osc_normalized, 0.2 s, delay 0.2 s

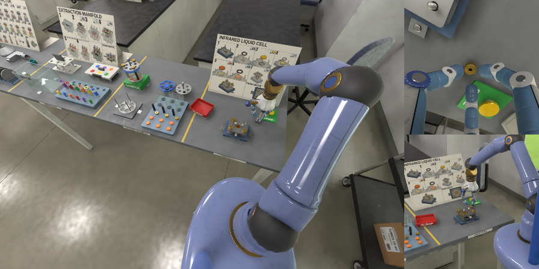R 571 -29 44, -1 1 -100, 99 -13 -1, 25, tips 0 -21 146, 18 10 147, -18 10 146. Base. Camera 8 164 702, 52 10 -85, 18 -98 0

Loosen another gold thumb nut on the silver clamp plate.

[-0.043, 0.102, 0.102, -0.003, 0.008, -0.512, 0.86, 0.000, -0.004, 0.007, -0.017, -0.010, 0.001, -0.008, 0.006, 0.001, 0.000, 0.000, 0.000]
